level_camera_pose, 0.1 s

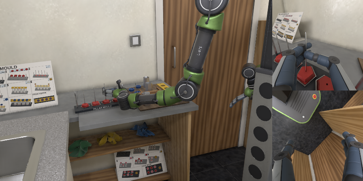R 597 560 1158, -26 95 17, -87 -30 38, 126, tips 0 -75 146, 12 74 147, -12 74 147. L -201 428 1274, -74 -2 68, 68 1 74, 0, tips 0 -22 124, 12 -24 149, -12 -23 148. Base. Camera 1384, -2 33 94, 100 6 0
R649640540474595517413470538126t500500500i500500500m500500500 L450607569426498568568501574000t500500500i500500500m500500500 B500500500

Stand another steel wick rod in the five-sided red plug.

L450609568426498568568501574000t500498499i500505499m500505499
